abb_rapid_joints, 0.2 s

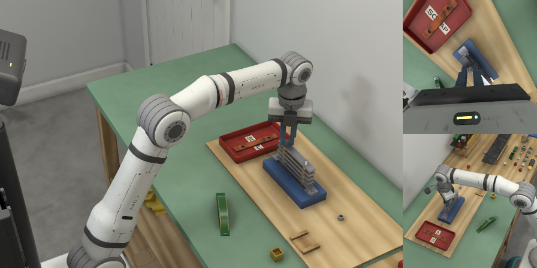R joints -6 25 70 0 85 131, 634 62 130, 0 0 -100, 83 -57 0, 13. Torso joints 294. Base. Camera -149 -980 1154, 36 70 -62, 89 -46 -1
MoveAbsJ [-6.2,25.4,69.8,0.0,84.8,130.6], vmax, fine, tool0;
g_MoveTo 13.0;
Set_torso [294.0];
Set_base [0.0,0.0,0.0];

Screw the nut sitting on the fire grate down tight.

MoveAbsJ [-6.2,25.4,69.9,0.1,84.8,159.5], vmax, fine, tool0;
g_MoveTo 0.0;
